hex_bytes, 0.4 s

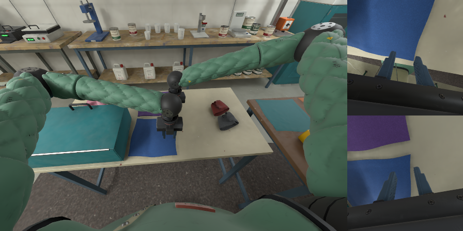R 2 533 518, -4 100 0, 98 4 18, 36. L -21 516 325, -4 100 0, 100 4 4, 38. Base. Head -5 48. Camera 626, 0 75 67, 100 0 0

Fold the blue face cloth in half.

7617DC91481B80598BACD6F190C9B28167FA821A81800800800800800
